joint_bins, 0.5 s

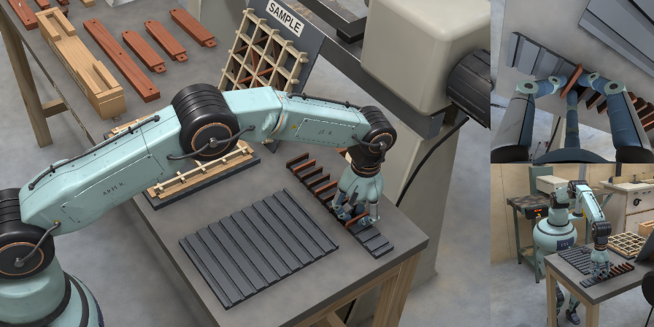R joints 14 52 54 2 65 -105, 620 -165 31, 0 0 -100, 1 100 0, 21, tips 0 -18 146, 16 9 147, -16 9 147. Torso joints 244. Base. Camera -65 -781 1092, 38 59 -71, 84 -55 -1

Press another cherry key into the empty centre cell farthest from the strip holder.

128 128 128 128 128 128 6 128 134 128 121 124 128 135 124 128 128 128 128 128
